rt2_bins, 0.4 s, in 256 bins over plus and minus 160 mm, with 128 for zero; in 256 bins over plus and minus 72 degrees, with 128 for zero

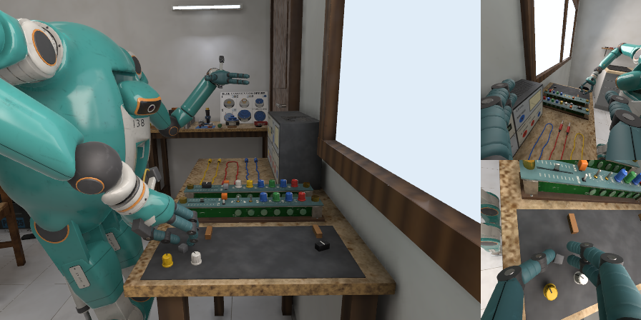R 301 -301 31, 35 55 -76, 94 -16 32, 16, tips 0 -17 145, 12 17 146, -12 16 147. L 368 293 341, 29 -96 -7, -96 -29 4, 126, tips 0 75 145, 12 -74 147, -12 -74 147. Base. Camera 425 -809 314, -1 97 -25, 100 1 -2

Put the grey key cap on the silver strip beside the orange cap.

0 128 128 121 128 128 129 222 128 128 128 128 128 128 128 128 128 128 128 128 128 128 128 0 128 128 128 128 128 128 128 128 128 128 128 128
